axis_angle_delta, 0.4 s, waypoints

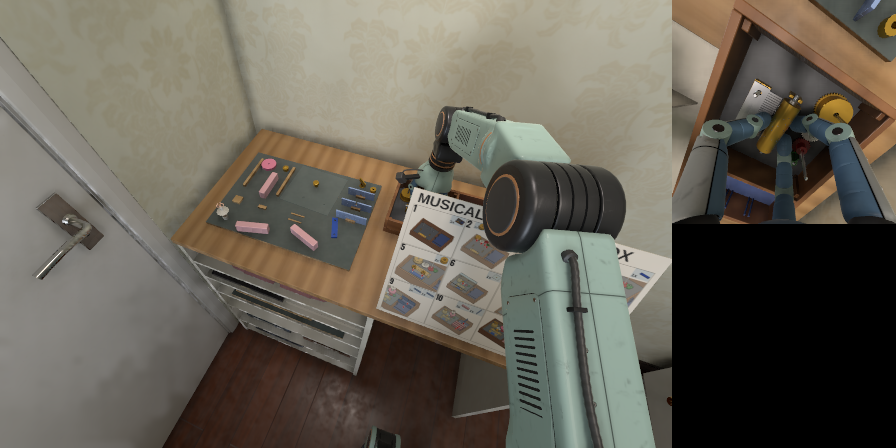R 606 202 47, -7 5 -100, 100 2 -7, 21, tips 0 -25 146, 13 8 146, -13 8 145. Base. Camera 40 236 699, 54 20 -82, 36 -93 0

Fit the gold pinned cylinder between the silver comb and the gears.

position: 0.0 0.0 0.0; gripper: 2.4; thumb: 0.0 -0.2 0.0; index: 0.2 0.1 0.0; middle: -0.2 0.1 0.0
base: 0.0 0.0 0.0
